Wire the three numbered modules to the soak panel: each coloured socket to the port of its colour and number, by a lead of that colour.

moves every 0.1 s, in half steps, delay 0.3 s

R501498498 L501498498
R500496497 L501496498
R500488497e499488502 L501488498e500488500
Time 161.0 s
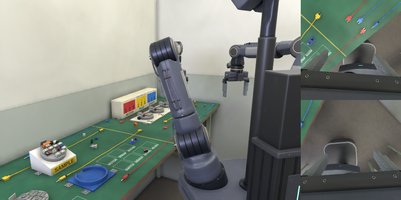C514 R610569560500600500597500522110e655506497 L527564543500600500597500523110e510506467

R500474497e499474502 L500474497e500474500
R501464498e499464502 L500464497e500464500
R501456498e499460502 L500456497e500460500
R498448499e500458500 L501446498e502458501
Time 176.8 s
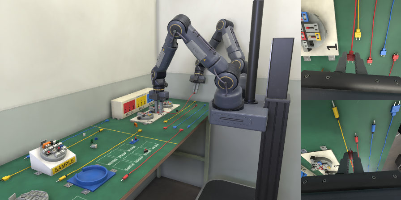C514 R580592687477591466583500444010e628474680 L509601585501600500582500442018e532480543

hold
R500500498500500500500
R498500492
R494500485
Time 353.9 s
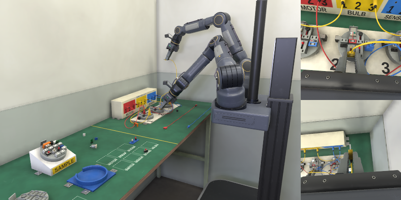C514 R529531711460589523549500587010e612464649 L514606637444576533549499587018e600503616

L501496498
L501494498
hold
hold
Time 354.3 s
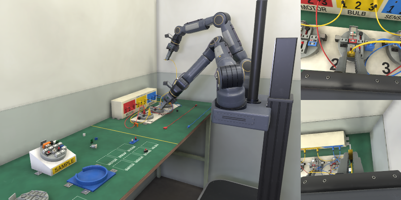C514 R529531711460589523549500587010e612465649 L514606637444576533549499587018e600504616

hold
L501494498500500500512
hold
hold
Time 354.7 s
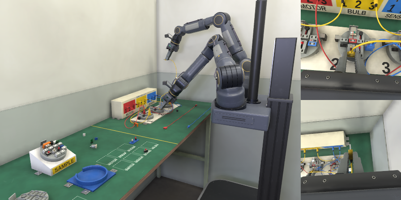C514 R529531711460589523549500587010e612464649 L514606637445577532549499587018e598502615

hold
R499502496 L503498497
R492510486 L509492494
R486522471 L517480487
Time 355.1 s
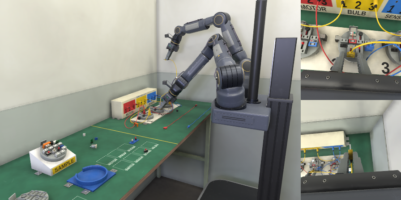C514 R529531711460589523549500587010e612464649 L514605637445577532549499587030e598501615

R473540447 L532464479
R464552435e467510470 L541454474e543462474
R475534455e473508476 L528468482e537482484
R493512483 Le522504498
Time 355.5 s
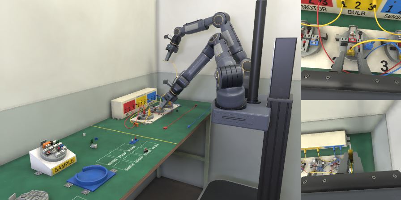C514 R527534709460589523549500587010e611465648 L516603636445577532549499587030e600499614

R498506492 L503496497500500500496
R480530464 L519476485500496500500e522482484
R461556432 L534456466500490500500e529452461
R453568417 L530456450501478498500e511436449
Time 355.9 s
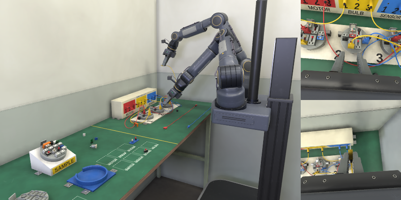C514 R522541700460589523549500587010e607466644 L522597633445577532549499587030e607494610

R450570416 L513466442502462493500e483432446
R451572418 L499476434502446491500
R450572416500498500500 L490480424502434491500
R453570417 L489484422501432489500
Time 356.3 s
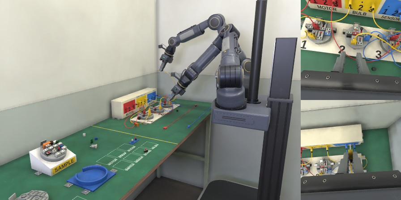C514 R515552688460589523549500587010e600469638 L527590626443578528541498591026e612486603

R455570419 L492484424501432489500
R453572417 L494484423501430489500
R455570425 L494484425501432489500
R461572440 L494484425503432489500
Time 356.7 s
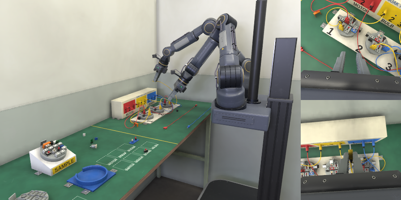C514 R504568671460589523549500587010e589476628 L526585611442581503497495600026e601473592

R471570460 L497482426504432491500
R481564482 L498484430502434491500
R487556499 L498486438500442492500e457494480
R493542504 L500488454500456494500
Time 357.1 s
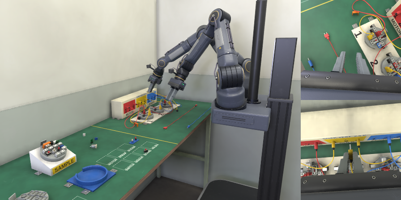C514 R494584655460589523549499587010e578488618 L524582595455586477447495585026e591468585

R497528503500500500500 L500490469501470496500
R501512502 L502494485499486498500
hold
hold
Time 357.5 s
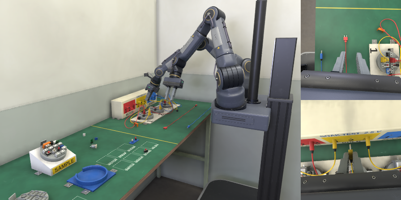C514 R490597653460589522549500587010e572498618 L523579582474589462416499554026e583466580

L500500500
hold
hold
hold
